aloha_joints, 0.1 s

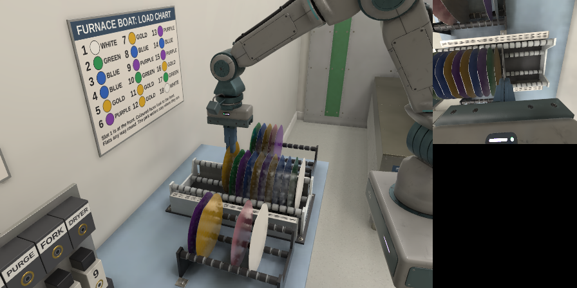R joints -23 26 -31 101 16 58 85, 555 -6 178, 0 0 -100, 99 -16 0, 0. Torso joints 532. Base. Camera 404 749 572, 22 -87 -44, -97 -22 -5
[-0.407, 0.455, -0.548, 1.761, 0.277, 1.004, 1.488, 0.00, 0.532, 0.000, 0.000, 0.000]

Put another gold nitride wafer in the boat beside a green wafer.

[-0.406, 0.461, -0.545, 1.765, 0.280, 0.996, 1.486, 0.00, 0.532, 0.000, 0.000, 0.000]
